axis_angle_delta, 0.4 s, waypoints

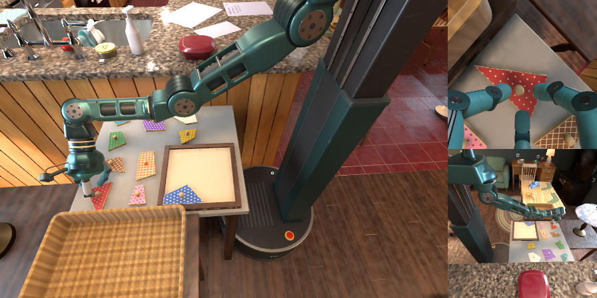R 673 160 810, 25 7 -97, 22 -98 -2, 30, tips 0 -24 152, 20 11 152, -20 12 153. Base. Camera 310 537 1414, -7 -63 -77, -100 9 2

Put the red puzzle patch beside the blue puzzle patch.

position: 0.0 0.0 -3.8; gripper: 2.1; thumb: 0.0 0.5 0.0; index: -0.4 -0.2 0.0; middle: 0.5 -0.3 0.0
base: 0.0 0.0 0.0
